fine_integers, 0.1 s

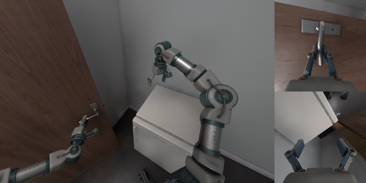R 521 -346 1206, 0 0 -100, 0 100 0, 96. L 574 151 1020, 96 -23 -17, -19 -6 -98, 17. Base. Camera 130 -31 1579, 67 -30 -68, -41 -91 0
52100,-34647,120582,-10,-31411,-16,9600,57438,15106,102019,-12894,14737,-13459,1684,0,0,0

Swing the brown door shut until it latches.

52217,-34619,120523,-7,-31403,-11,9600,61324,15498,101365,-13482,13913,-13614,0,0,0,0
